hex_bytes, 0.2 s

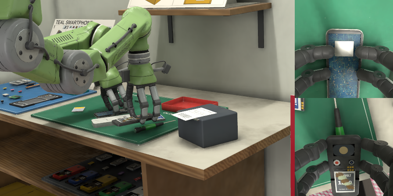R -37 372 1309, 0 100 0, 43 0 -90, 43, tips 18 -30 146, 18 30 146, -18 30 146, -18 -29 146. L -121 411 1519, 19 98 7, 36 0 -93, 24, tips 18 21 129, 18 -19 128, -18 -26 131, -18 26 131. Base. Camera 1245, -2 24 97, 100 7 0

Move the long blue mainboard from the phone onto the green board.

800800800800800800C638008008008008008008008008008008008008107F77B2800800800D828007E880080081A7F380081A7F38007E67F3800800800
